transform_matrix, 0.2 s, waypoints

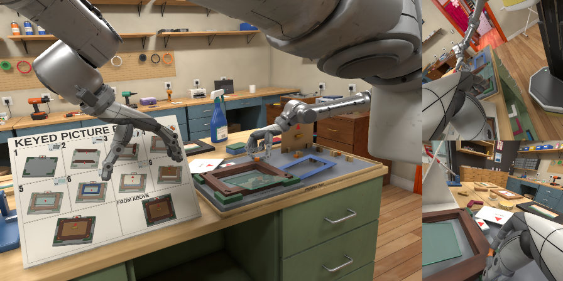R 592 -148 913, -13 46 -88, 88 45 11, 5, tips 17 35 122, 19 65 124, 7 48 68, -11 47 60. L 446 365 1068, 0 0 -100, 5 100 0, 104, tips 7 24 126, 25 -126 126, 7 -127 126, -12 -127 123. Base. Camera -61 605 1266, 74 -61 -26, -65 -76 -7
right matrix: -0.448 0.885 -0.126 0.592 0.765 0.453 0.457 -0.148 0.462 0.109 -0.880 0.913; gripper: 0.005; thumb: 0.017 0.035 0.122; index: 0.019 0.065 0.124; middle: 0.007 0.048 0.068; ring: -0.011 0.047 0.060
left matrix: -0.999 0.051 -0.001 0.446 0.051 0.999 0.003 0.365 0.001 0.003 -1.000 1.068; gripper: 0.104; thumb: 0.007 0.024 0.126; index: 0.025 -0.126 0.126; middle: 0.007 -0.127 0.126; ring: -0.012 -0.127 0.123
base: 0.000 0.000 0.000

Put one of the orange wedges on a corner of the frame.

right matrix: -0.448 0.885 -0.126 0.593 0.766 0.453 0.457 -0.149 0.461 0.108 -0.881 0.911; gripper: 0.000; thumb: 0.017 0.043 0.120; index: 0.019 0.059 0.121
left matrix: -0.999 0.041 -0.003 0.447 0.041 0.999 -0.002 0.365 0.003 -0.002 -1.000 1.068; gripper: 0.103; thumb: 0.007 0.025 0.126; middle: 0.007 -0.127 0.127; ring: -0.011 -0.128 0.122
